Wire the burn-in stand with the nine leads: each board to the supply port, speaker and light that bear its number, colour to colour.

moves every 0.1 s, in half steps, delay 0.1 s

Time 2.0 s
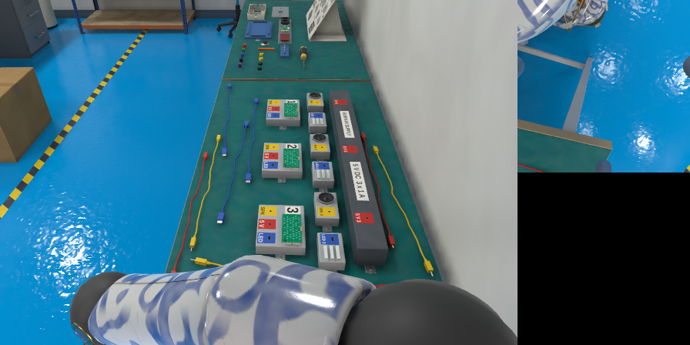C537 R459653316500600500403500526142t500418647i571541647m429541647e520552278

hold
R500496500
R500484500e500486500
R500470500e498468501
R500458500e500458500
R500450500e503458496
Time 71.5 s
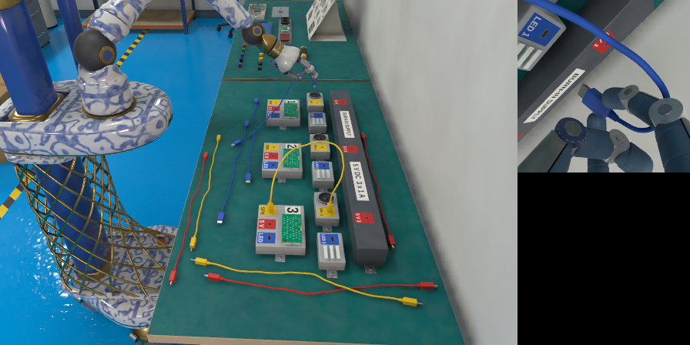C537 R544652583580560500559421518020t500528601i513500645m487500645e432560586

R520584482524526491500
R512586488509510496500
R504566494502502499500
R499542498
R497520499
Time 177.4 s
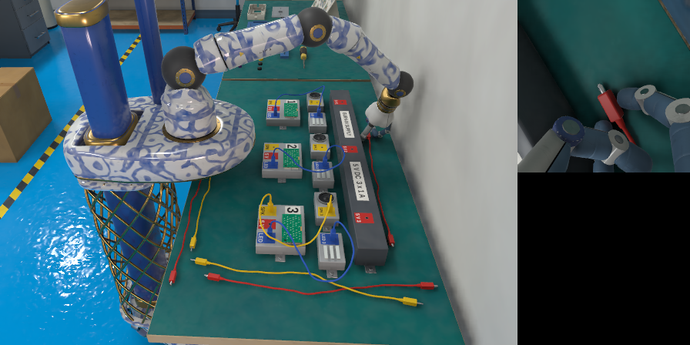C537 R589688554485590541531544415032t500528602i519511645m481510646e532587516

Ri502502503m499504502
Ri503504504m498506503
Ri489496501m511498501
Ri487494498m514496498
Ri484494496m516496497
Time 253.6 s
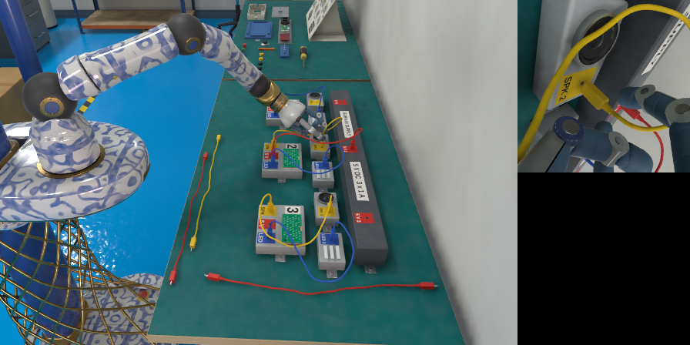C537 R544675530577559475556419483033t500529602i520511646m480511646e454585501

hold
Ri492496500m508495500
Ri485492497m514492497
Ri485492496m515492496
Ri485492494m515492494
Ri488493493m512494494
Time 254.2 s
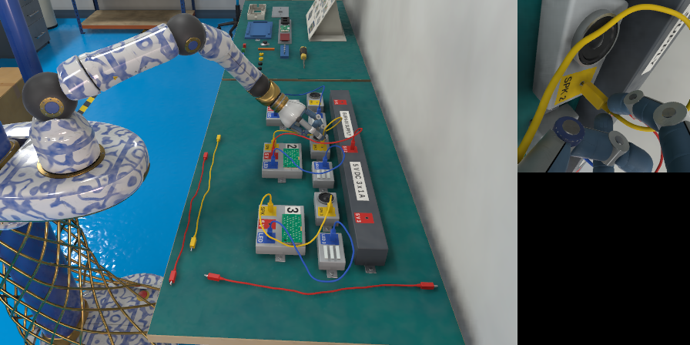C537 R544675530577559475556419483015t500529602i508504644m492504644e454585501

Ri483491489m516492490
Ri484493490m516493491
hold
Rt500500499i484496491m516496491
hold
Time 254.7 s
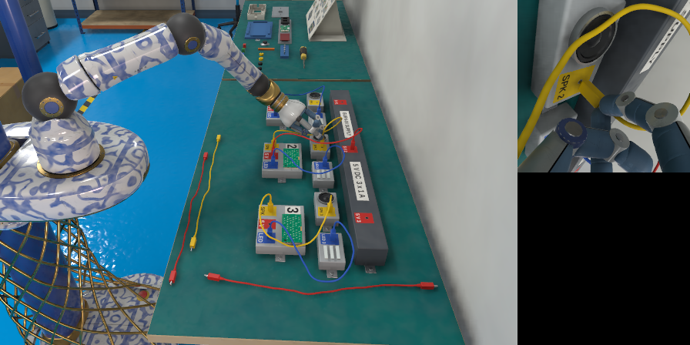C537 R545674530577558475556419483012t500528602i507501644m494501644e454584501

hold
Ri510506499m490506499
Rt500500501
R500502500501500502500i510505499
Ri513508502m487508502
Ri507506503m493506503
R500500500i503504503m496504503
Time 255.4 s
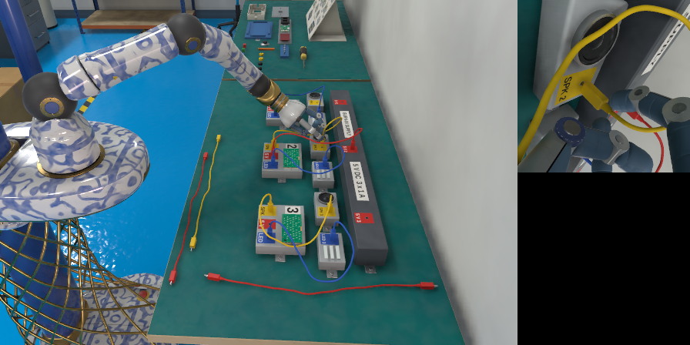C537 R544675530577559475556419482027t500528602i517507643m483507643e454585501

Rt500500499m500501502
Ri498500501m501500501
hold
hold
Rm501500500
R499500498t500500501
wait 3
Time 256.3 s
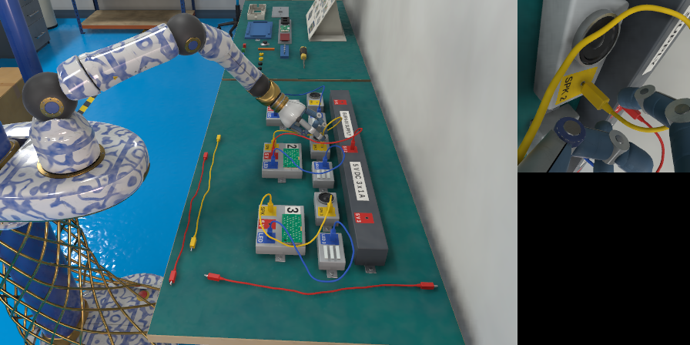C537 R544675530577559475556419482033t500529602i520511646m480511646e454584501

Ri487493497m514492497
Ri486492496m515492496
Ri486492496m515492495
Ri488493495m511494495
Ri486492494m514492493
Ri485493492m515493492
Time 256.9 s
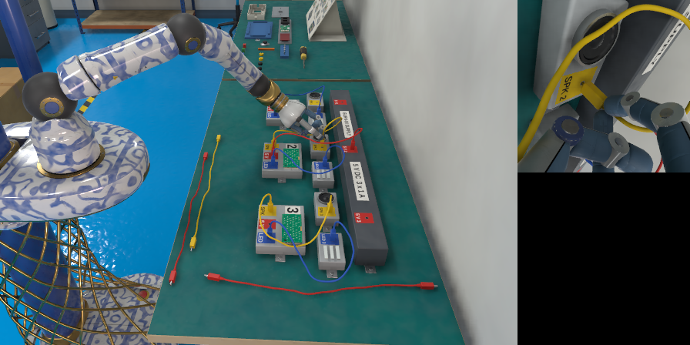C537 R544675530577559475556419482013t500529603i507503644m493503643e454584501

Rm517493491
Rt500500499m520494487
Rm521495485
Rm522496485
hold
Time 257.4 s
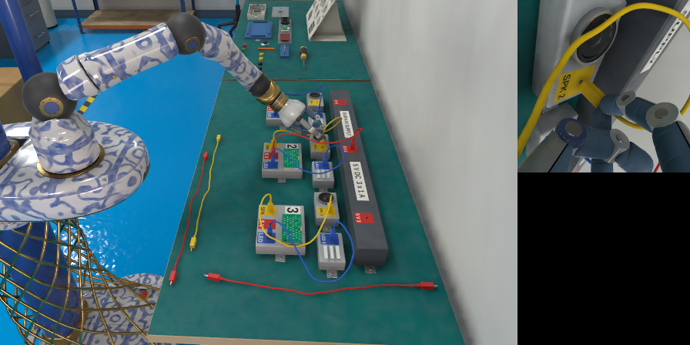C537 R544674530577559475556419482012t500528602i508501644m495501644e454584501

hold
hold
Rt500500501i499501498m494504501
Ri509506499m490505499
Ri510505499
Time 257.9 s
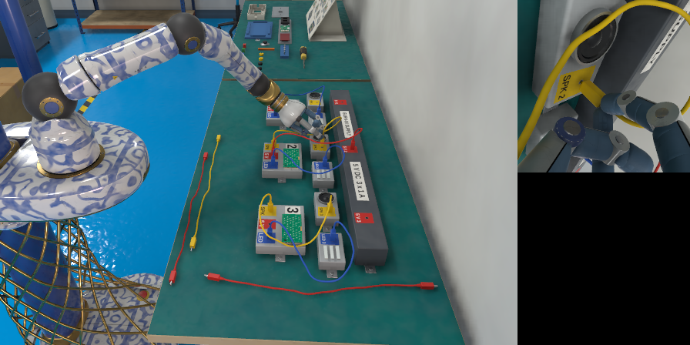C537 R544674530577559475556419482012t500528602i508501644m495502644e454584501

Ri510505499m490505499
Rt500500499i509506502m490506503
Ri504505503m494505504
hold
hold
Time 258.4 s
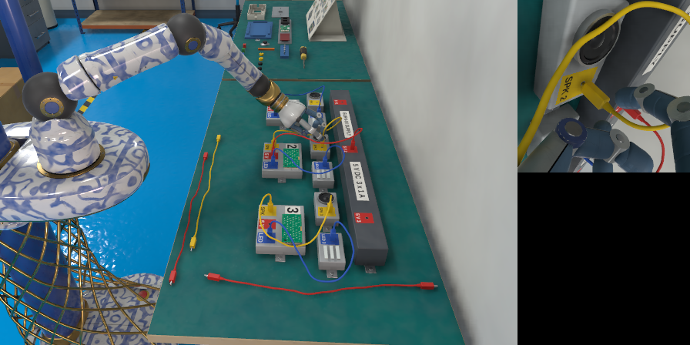C537 R544675530577559475556419482032t500528602i520510645m480510645e454585501

Rt500500501i499501501
hold
hold
hold
R502500499
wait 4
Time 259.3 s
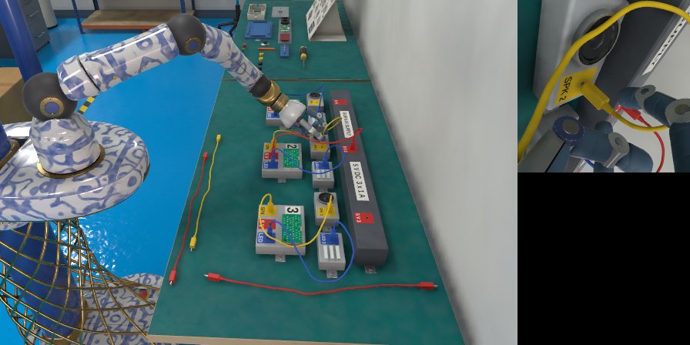C537 R545675530577559475556419482034t500529603i520512646m480511647e454585501

Ri492495500m508495500
Ri485492496m515492496
Ri485491495m515491495
Ri486492494m515492494
Ri485491492m513493493
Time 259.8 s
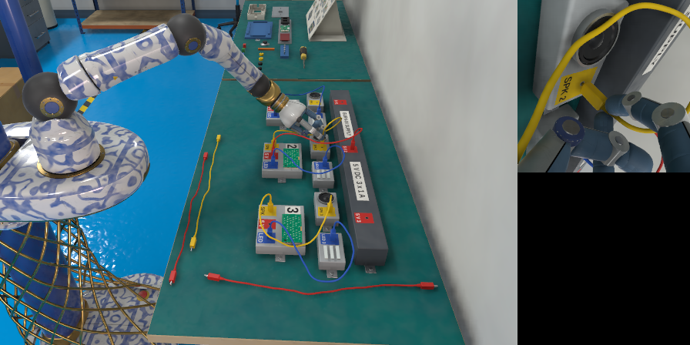C537 R545675530577559475556419482016t500529602i509505644m491504644e454585501

Ri484492491m516492491
Ri485494492m515494492
hold
Rt500500499i486497493m515497493
Rm515497492
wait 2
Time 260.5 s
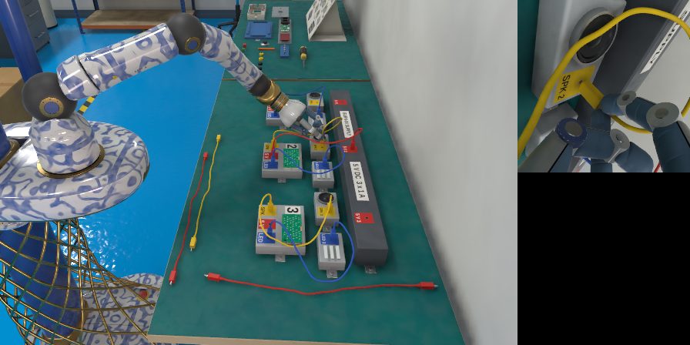C537 R545674530577559475556419482013t500529602i508501644m492501645e454584501

R500510500
R500516500
R500520500
R500520500
R499520503
R499520503
